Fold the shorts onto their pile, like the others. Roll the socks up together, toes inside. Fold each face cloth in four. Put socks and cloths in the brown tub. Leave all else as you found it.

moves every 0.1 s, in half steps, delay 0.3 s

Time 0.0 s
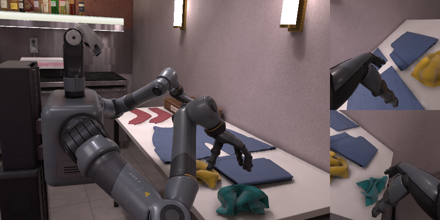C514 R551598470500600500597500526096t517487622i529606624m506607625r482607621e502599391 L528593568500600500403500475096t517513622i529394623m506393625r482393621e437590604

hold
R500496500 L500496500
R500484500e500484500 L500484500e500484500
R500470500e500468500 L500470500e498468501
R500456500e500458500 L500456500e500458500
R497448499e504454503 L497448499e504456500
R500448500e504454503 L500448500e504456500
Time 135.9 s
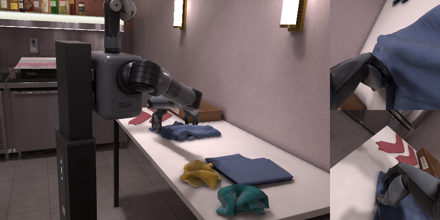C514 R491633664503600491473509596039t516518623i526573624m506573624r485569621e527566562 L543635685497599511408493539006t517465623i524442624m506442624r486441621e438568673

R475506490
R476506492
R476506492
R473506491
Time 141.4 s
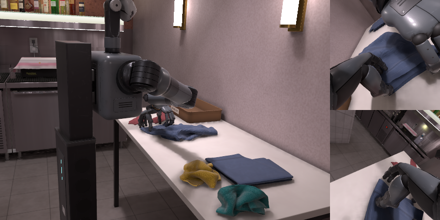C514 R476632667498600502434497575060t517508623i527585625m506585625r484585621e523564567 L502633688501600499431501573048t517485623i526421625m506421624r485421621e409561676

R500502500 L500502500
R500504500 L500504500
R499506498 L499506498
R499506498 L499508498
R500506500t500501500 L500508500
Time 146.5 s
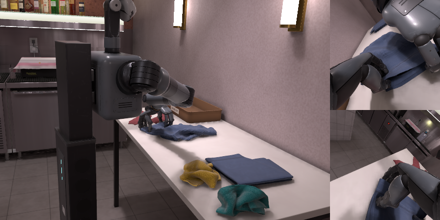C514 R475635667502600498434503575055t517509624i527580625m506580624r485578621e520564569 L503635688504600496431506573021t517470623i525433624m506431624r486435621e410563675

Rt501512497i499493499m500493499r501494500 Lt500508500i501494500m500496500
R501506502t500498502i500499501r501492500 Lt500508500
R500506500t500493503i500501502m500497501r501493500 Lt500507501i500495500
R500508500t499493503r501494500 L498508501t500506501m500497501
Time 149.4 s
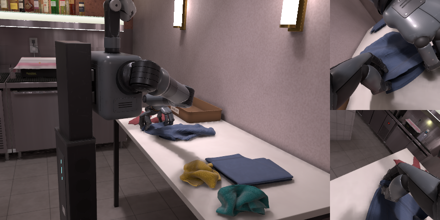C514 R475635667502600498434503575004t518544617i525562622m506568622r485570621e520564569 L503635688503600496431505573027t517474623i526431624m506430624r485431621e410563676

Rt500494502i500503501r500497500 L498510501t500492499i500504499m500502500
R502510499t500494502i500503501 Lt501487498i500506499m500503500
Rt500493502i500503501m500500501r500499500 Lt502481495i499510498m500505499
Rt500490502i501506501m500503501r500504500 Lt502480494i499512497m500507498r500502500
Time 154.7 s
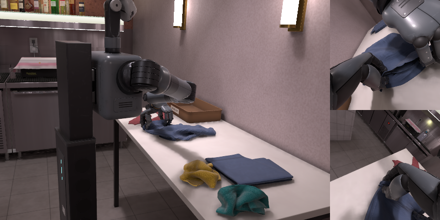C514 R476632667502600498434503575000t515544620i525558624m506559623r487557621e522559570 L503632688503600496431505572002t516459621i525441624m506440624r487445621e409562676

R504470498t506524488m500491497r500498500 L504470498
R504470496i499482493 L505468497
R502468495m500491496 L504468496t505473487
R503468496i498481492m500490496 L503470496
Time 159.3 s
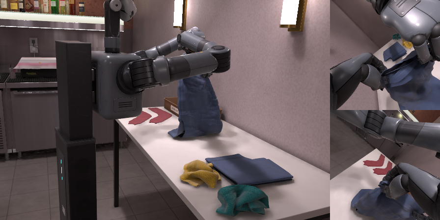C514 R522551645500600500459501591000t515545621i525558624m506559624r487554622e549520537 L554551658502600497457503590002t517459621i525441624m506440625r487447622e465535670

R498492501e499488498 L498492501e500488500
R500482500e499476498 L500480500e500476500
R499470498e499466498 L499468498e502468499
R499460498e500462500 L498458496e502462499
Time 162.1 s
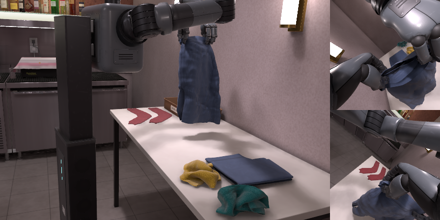C514 R523506645500600500459501591000t515545621i525558624m506559624r487554622e549474537 L554506658502600497457503590002t517459621i525441624m506440625r487447622e465490670

hold
R499498498
hold
L500498500
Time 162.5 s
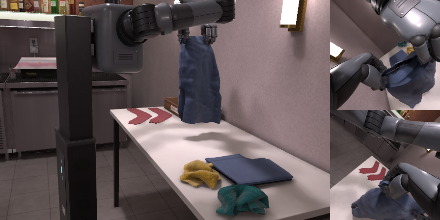C514 R523506645500600500459500591000t515545621i525558624m506559624r487554622e549474537 L555506658502600497457503590002t517459621i525441624m506440625r487447622e465490670

hold
hold
hold
hold
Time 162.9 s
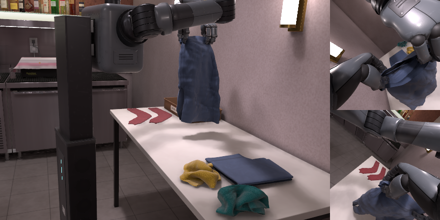C514 R523506645500600500459500591000t515545621i525558624m506559624r487554622e549474537 L555506658502600497457503590002t517459621i525441624m506440625r487447622e465490670

hold
hold
hold
hold
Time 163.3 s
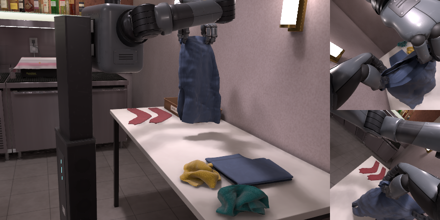C514 R523506645500600500459500591000t515545621i525558624m506559624r487554622e549474537 L555506658502600497457503590002t517459621i525441624m506440625r487447622e465490670

hold
hold
hold
hold
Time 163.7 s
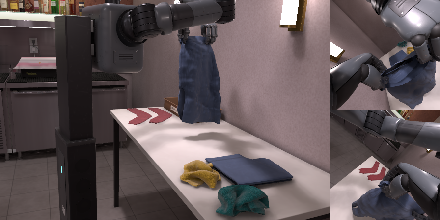C514 R523506645500600500459500591000t515545621i525558624m506559624r487554622e549474537 L555506658502600497457503590002t517459621i525441624m506440625r487447622e465490670

hold
R492506538 L492506538
R488514573 L488514573498502501500
R485522586500500500500 L486520588
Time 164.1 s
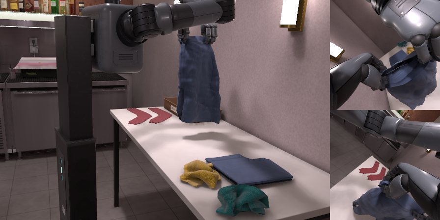C514 R523506645500600500459500591000t515545621i525558624m506559624r487554622e549474537 L555506658502600497457503590002t517459621i525441624m506440625r487447622e465490670

R487524581 L489522580
R490522565 L491522563
R492518547 L494518546
R495518530 L496516529
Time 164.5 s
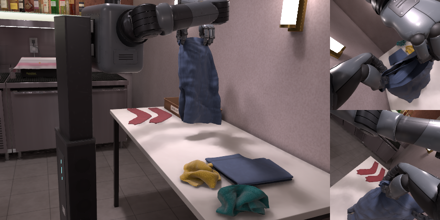C514 R521509657500600499459500591000t515545621i525558624m506559624r487554622e544475549 L553509670501600496458504591002t517459621i525441624m506440625r487447622e466489669

R496520520e485502519 L497518517
R500522509 L499522507
R502522499 L502524499
R504524485 L506524486
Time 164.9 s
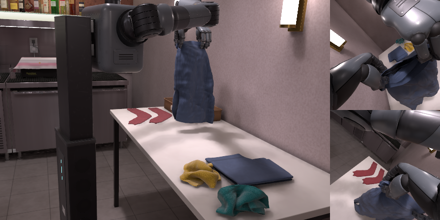C514 R519513668500600499459501591000t515545621i525558624m506559624r487554622e538478559 L551513681501600496458504591002t517459621i525441624m506440625r487447622e468488667

R509526473 L509522473
R511526463 L511522463e490518507
R512524458501500502500 L512522458e490514507
R512524458 L511524459e491522504
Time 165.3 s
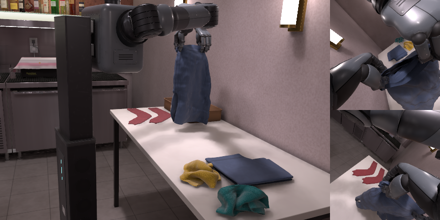C514 R519518669500600500459500591000t515545621i525558624m506559624r487554622e539479559 L552518682501600496458504591002t517459621i525441624m506440625r487447622e468491667

R512524461 L512524461e496520502
R511522463 L512522462e497518499
R512520465 L512518465
R509518464 L510516466
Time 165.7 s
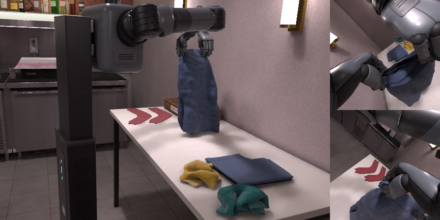C514 R522525661499600500459499591000t515545621i525558624m506559624r487554622e544482551 L554525674501600497458503591002t517459621i525441624m506440625r487447622e466495669

R509516464 L507514465
R507514465 L506514463
R506514463 L506512463
R506514463 L509512464
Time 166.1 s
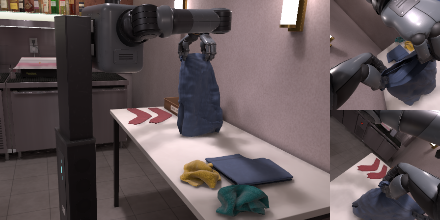C514 R525529653499600500459499591000t515545621i525558624m506559624r487554622e548484543 L557529666501600496458504591002t517459621i525441624m506440625r487447622e466498668

R508514462 L508514462
R508514462 L507514461
R507516461 L507514461
R509518460 L510516462
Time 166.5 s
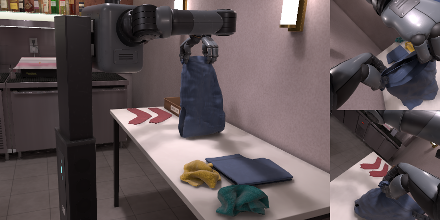C514 R527533645500600500459499591000t515545621i525558624m506559624r487554622e551486535 L559533658501600496458504591002t517459621i525441624m506440625r487447622e466502668

R509518460e506500459 L511518459
R510520457 L512520458
R512522456 L512522456
R512526453 L511524454
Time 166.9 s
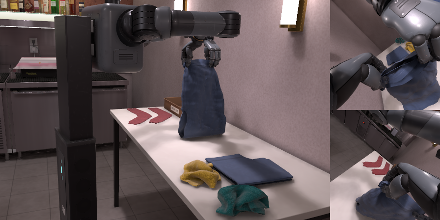C514 R529536637500600500459499591000t515545621i525558624m506559624r487554622e553488527 L561536650501600496458504591002t517459621i525441624m506440625r487447622e466505667

R513526455 L512524453
R512528453 L515526454
R514528453 L514528453e512506489
R514526453 L514526453e512508487
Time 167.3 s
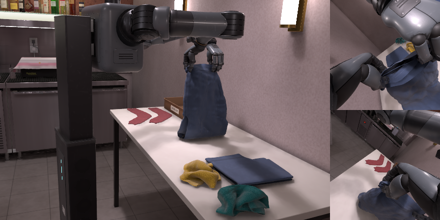C514 R531542628500600500459499591000t515545621i525558624m506559624r487554622e554489517 L563541640501600496458504591002t517459621i525441624m506440625r487447622e468508665

R514524453 L514524453e514512484
R514524453 L514522453
R514524453e493494459 L514522453
R516522452 L516520452
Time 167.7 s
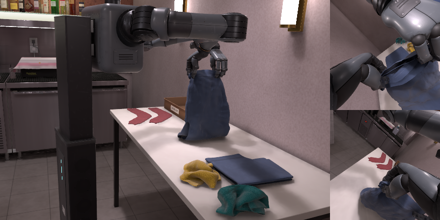C514 R535548617500600500459499591000t515545621i525558624m506559624r487554622e553491507 L567548630501600496458504591002t517459621i525441624m506440625r487447622e471510662

R514520453 L516520452
R516520452 L516520452
R516518452 L517518453
R516518452 L516518452
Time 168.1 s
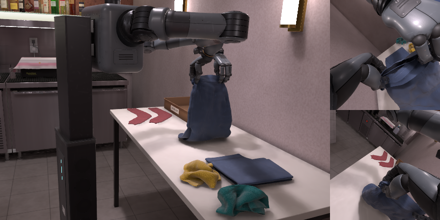C514 R538553607500600500459499591000t515545621i525558624m506559624r487554622e552491498 L570553620501600496458504591002t517459621i525441624m506440625r487447622e475512657

R516518452 L516518452
R516518452 L516516452
R516516456 L515516454
R509510473 L508510471
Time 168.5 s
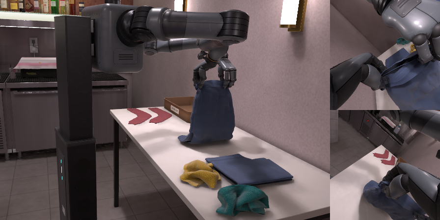C514 R541557598500600500459500591000t515545621i525558624m506559624r487554622e549491488 L573557611501600496458504591002t517459621i525441624m506440625r487447622e479514652

hold
R498500501
hold
hold
